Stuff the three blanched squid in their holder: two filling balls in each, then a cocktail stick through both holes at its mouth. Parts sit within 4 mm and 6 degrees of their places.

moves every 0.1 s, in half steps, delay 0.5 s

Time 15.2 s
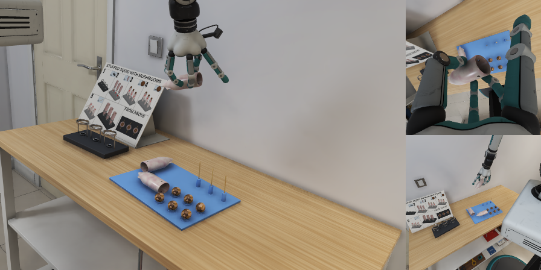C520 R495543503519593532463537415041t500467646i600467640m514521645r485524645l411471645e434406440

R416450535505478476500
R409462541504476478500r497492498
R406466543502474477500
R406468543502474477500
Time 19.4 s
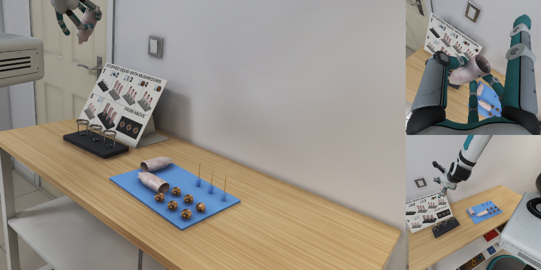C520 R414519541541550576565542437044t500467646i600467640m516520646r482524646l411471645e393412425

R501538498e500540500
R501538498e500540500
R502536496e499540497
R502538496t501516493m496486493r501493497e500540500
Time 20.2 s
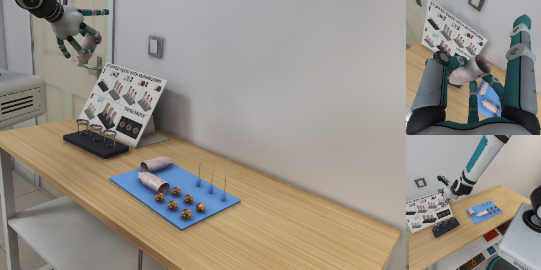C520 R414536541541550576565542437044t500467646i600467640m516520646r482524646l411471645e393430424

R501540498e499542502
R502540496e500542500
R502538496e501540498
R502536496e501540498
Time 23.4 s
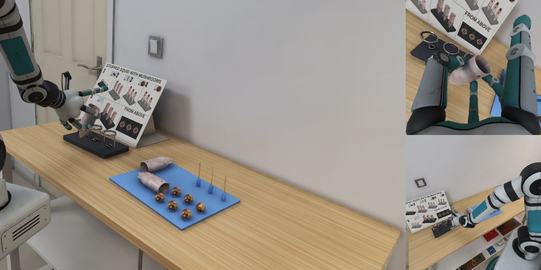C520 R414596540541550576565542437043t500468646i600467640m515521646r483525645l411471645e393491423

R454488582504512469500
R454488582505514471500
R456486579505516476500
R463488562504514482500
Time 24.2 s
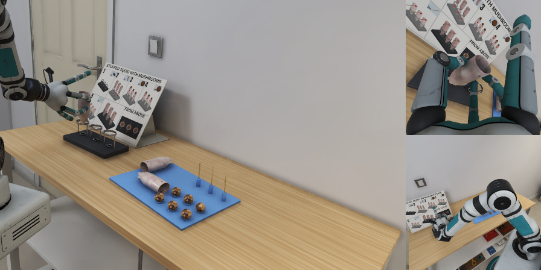C520 R395591574567525570568516429043t500468646i600467640m515521646r483525645l411471645e377508457

R499498502501500498500
Rt501516493m497484493r500494498
hold
hold
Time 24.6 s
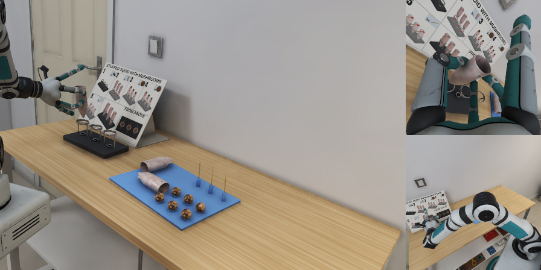C520 R391590581573520565564513424043t500468646i600467640m515521646r483525645l411471645e373515464

R501500498497500505500
R499502497493502510500
R499502497492502512500
R498506499493502510500
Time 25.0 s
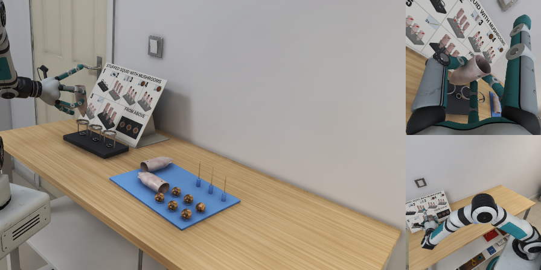C520 R391590582573519565564512424043t500468646i600467640m515521646r483525645l411471645e373516464

R503518499495502506500
R507532499
R512536497
R512534497
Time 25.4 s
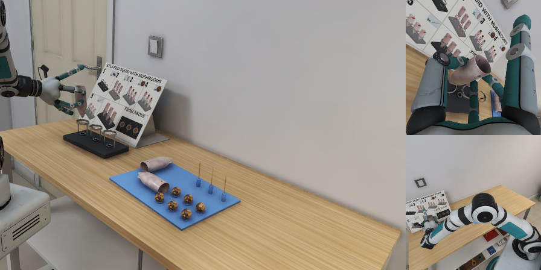C520 R390591582573526564563513423043t500468646i600467640m515521646r483525645l411471645e373515464

R508530497
R502526496
R499524497
R501522498
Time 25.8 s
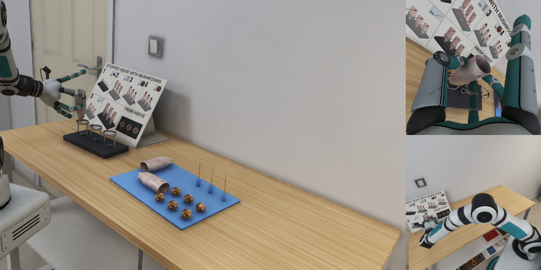C520 R392597582573529562562513422043t500468646i600467640m515521646r483525645l411471645e373517466

R501516498
R502510496
R502506496
hold
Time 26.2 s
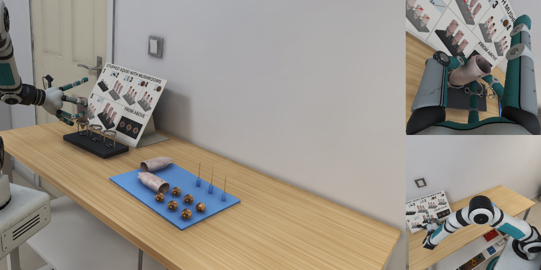C520 R392603582573529562562513422043t500468646i600467640m515521646r483525645l411471645e372520469

hold
hold
R500492496501500498500
R501480494502502496500t501516493r498494499
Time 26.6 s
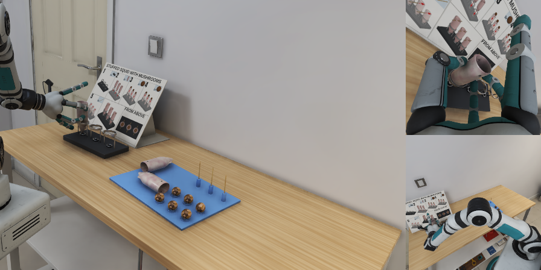C520 R392606582573529562562513422043t500468646i600467640m516521646r484524645l411471645e372521470

R503480495
R502490496
R502506496
R502514496
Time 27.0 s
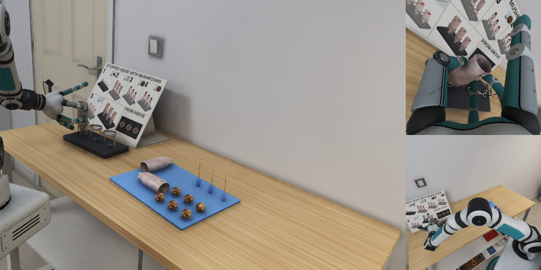C520 R392606582573529562561513422043t500468646i600467640m516521646r484525645l411471645e372521470

R502516496
R501512498
R501506498
hold
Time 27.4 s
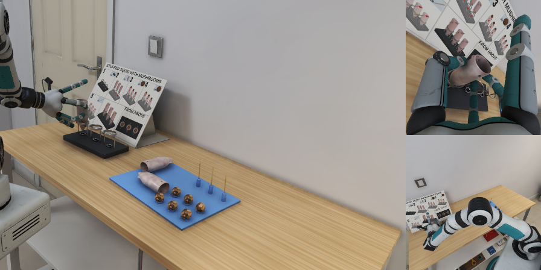C520 R392604582574527562561513422043t500468646i600467640m516521646r483525645l411471645e372521469

hold
hold
R501498498t500508497m498492497r499497499
R501500498t500499500m500499500r500499500
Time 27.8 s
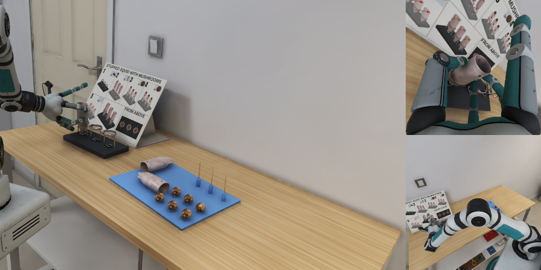C520 R392608582574527562561513422043t500468646i600467640m516521646r483525645l411471645e372522470

Rm501500500r500501500
Rm501500500r499501500
Rt500500499m501500499r499502500
Rm501500499r498502500
R502494496t500496500i501500499m504504499r497504500l498499499
R499488493t500490501i506498495m509511500r494507501l488496493
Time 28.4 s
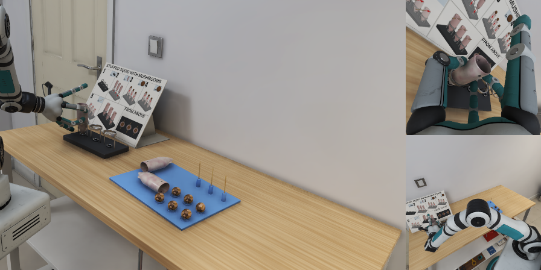C520 R392608582574527562561513422045t500466646i600467640m516522647r483525645l411471645e371523471

R483480476500498500500t500486501i505498496m512515500r492510501l484495490
R471474455497494501500t500490500i512496490m509512500r493509501l484495490
R496480440492484507500t500496500m504507500r495506501l488496491
R533492436489476514500i508498493l491497493
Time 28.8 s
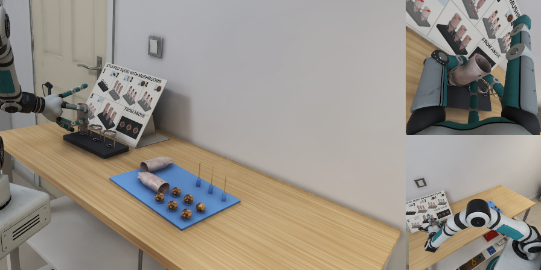C520 R392608581574527562561513422049t500464645i600467640m517524646r482527645l411471645e372522470

R558502435487474518500l494498495
R565508434485474522500l496498496
R570508434485478526500t500501500l498499498
R572506433486482529500
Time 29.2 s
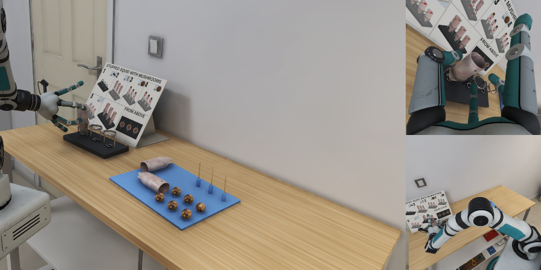C520 R388604575571529565564512424076t500452646i604466637m527536646r475536646l395466636e372514463

R578508435485484531500
R584508436483488530500
R588508438483492532500
R589510441481494531500
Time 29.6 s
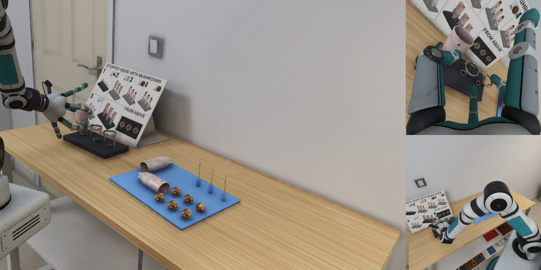C520 R400605561552545573576515437078t500453646i606466635m527538646r473538647l388464630e386500447

R592510442477496529500
R594510448476498526500
R589510458478500523500
R582512464477500520500
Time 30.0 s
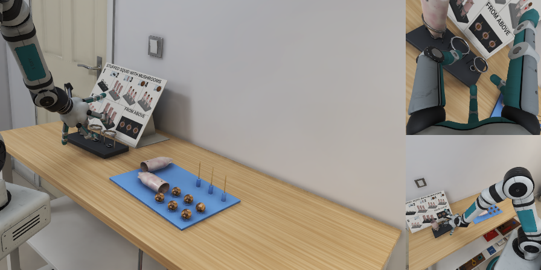C520 R420608546529565570577527443077t500453646i606466635m527538646r473538647l387463629e396493433

R582512464474500516500
R590510466471500515500
R593510469466500515500
R591510473464498514500
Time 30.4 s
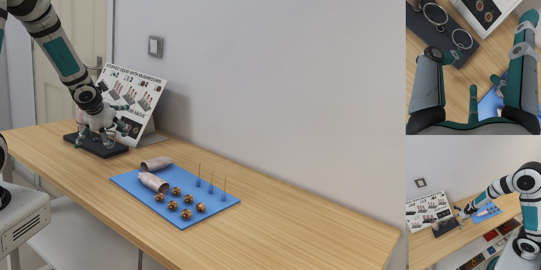C520 R437610536515578560574532440077t500453646i606466635m527538646r473538647l387463629e403492428

R577514477466498510500
R552518485471496506500
R528518492478496505500
R513512495486498502500
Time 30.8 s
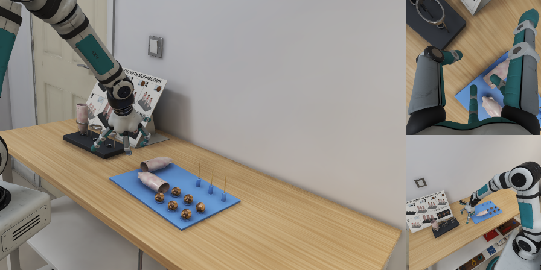C520 R458614528502592540569527433077t500453646i606466635m527538646r473538647l387463629e413496434

R506506496493500501500
R501502498
R503500499500498500500
hold
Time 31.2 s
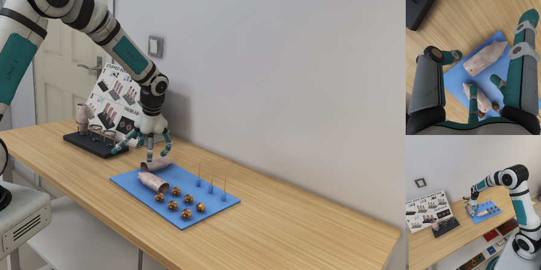C520 R470617524496598520570517431077t500453646i606466635m527538646r473538647l387463629e422502443

R499498497500500500500
hold
hold
R500498500
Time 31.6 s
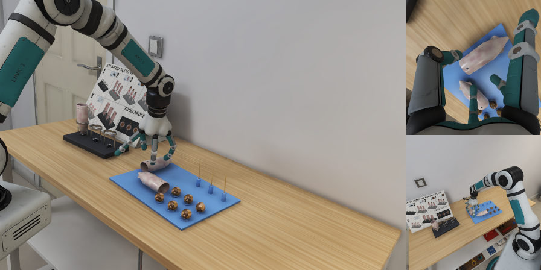C520 R471619524495599515570514430077t500453646i606466635m527538646r473538647l387463629e423504444

R500500500i507497494m500499500r501499500
R496518500t500504500m498497500r503496500
R492538503t500508500m496494500
R492548503t500509500m495492500r503496500
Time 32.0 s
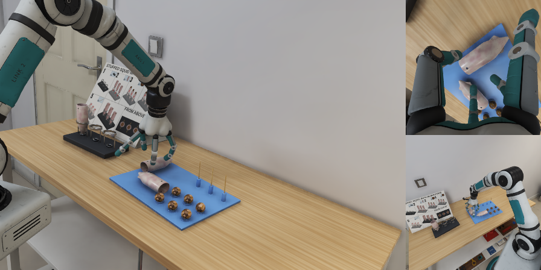C520 R471619524495599515570514430077t500453646i606466635m527538646r473538647l387463629e423503444

R496544500t500504500m498497500r503496500
R499526497t500503500m498497500r503496500
Rt500502500m499499500r501498500
Rt500500501m500500501
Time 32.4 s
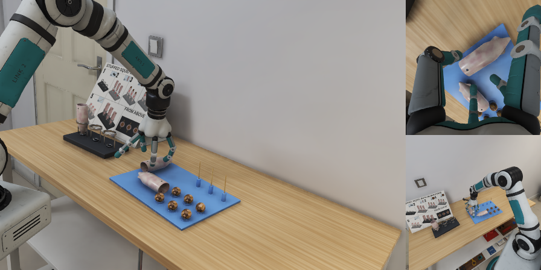C520 R470625525495599515570514430069t500458646i611464631m525534646r475535647l387463629e424505446

Rt500500501r500499500
Rt500504499i501500499m498497499r503496499l502501502
Rt500501500i502500498m499499500r500499500l499500500
Rm499499500r500499500
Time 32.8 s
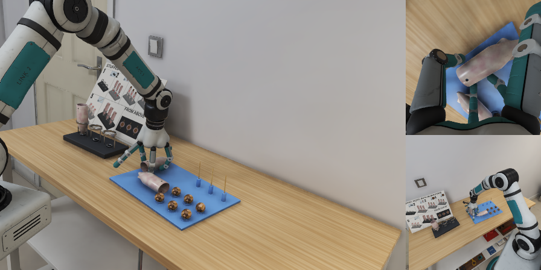C520 R470630525495599515570514430060t500463646i611464631m523531646r478531647l387463629e426507448

R498498499i503499497l499500499
hold
hold
Rl498499498
Rl497499497
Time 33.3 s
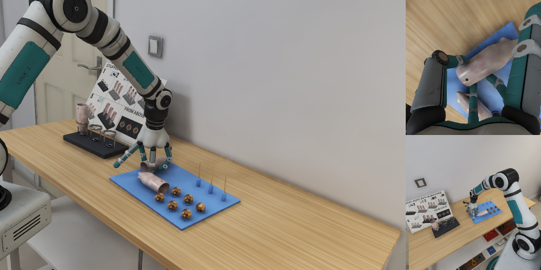C520 R470630525495599515570514430057t500464647i611464631m522530647r478529646l387463629e426507448

Rt500504500i501500499m498497500r502498500l498499498
Rt500507500m496494500r504495500
Rt500510500m494492500r506492500
Rt500509500m497496500r507491500
Rt500504498m498497498r501499499
Rt500510494i499500500m496493496r503495496l501500501
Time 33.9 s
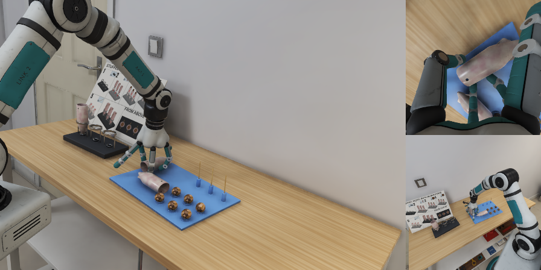C520 R470629525495599515570514430057t500464647i612464630m522530647r478529646l388464630e426507448

Rt500516491i497501503m493488494r505490494l504501504
Rt500518492i494502505m492487494r507488494l507502506
Ri494502504r506488495l507503506
Ri495502504m493487494l506502505
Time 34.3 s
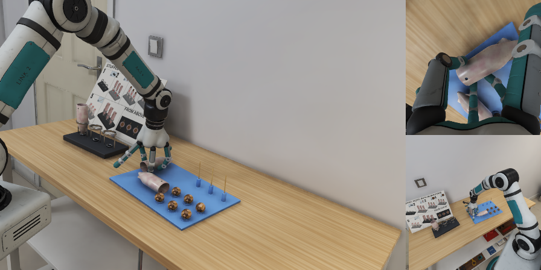C520 R470629525495599515570514430048t500468649i611464631m519527648r482525648l388464630e426507448

Ri494502504l506502504
Ri494502504l505502504
hold
R500490500497494496500i495501503m494487495r505488495l504501503
